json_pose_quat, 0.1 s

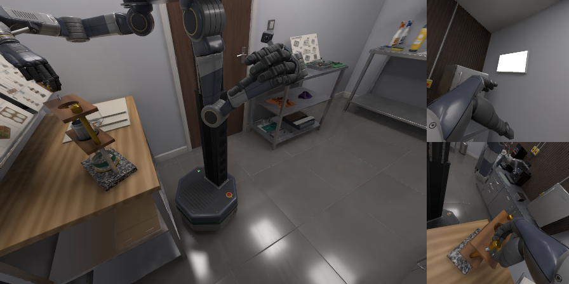R 503 -135 1209, 0 4 -100, -37 93 3, 18, tips 16 29 124, 24 62 125, 6 62 125, -11 43 56, -22 42 51. L 239 477 1281, 92 -28 -26, -38 -63 -67, 96, tips 15 12 123, 21 -106 124, 4 -106 125, -13 -107 122, -28 -104 102. Base. Camera 497 667 1385, -53 -58 -62, -71 70 -5
{"right": {"position": [0.503, -0.135, 1.209], "rotation": [0.005, -0.188, 0.982, 0.018], "gripper": 0.018, "thumb": [0.016, 0.029, 0.124], "index": [0.024, 0.062, 0.125], "middle": [0.006, 0.062, 0.125], "ring": [-0.011, 0.043, 0.056], "little": [-0.022, 0.042, 0.051]}, "left": {"position": [0.239, 0.477, 1.281], "rotation": [0.144, -0.682, 0.403, -0.592], "gripper": 0.096, "thumb": [0.015, 0.012, 0.123], "index": [0.021, -0.106, 0.124], "middle": [0.004, -0.106, 0.125], "ring": [-0.013, -0.107, 0.122], "little": [-0.028, -0.104, 0.102]}, "base": [0.000, 0.000, 0.000]}

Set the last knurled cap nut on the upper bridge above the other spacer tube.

{"right": {"position": [0.503, -0.136, 1.206], "gripper": 0.003, "thumb": [0.018, 0.047, 0.119], "index": [0.022, 0.052, 0.122], "middle": [0.006, 0.054, 0.122], "little": [-0.021, 0.041, 0.052]}, "left": {"position": [0.240, 0.477, 1.280], "rotation": [0.144, -0.683, 0.404, -0.592]}}
